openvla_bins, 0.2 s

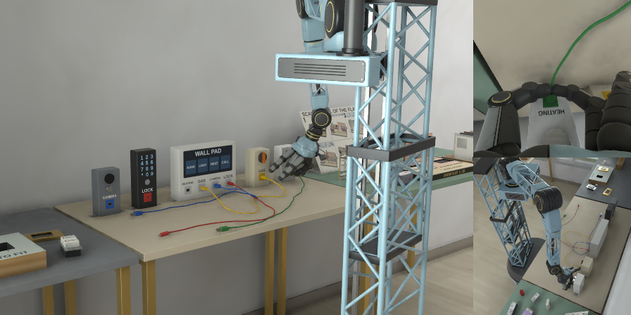R 244 73 2730, -35 86 36, -72 -1 -69, 0, tips 0 -13 157, 30 119 162, 0 9 160, -30 118 163. Base. Camera 638, 1 -98 -20

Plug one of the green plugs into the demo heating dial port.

126 127 128 128 128 128 0 128 128 128 128 128 128 128 127 127 128 128 128 128 128 128
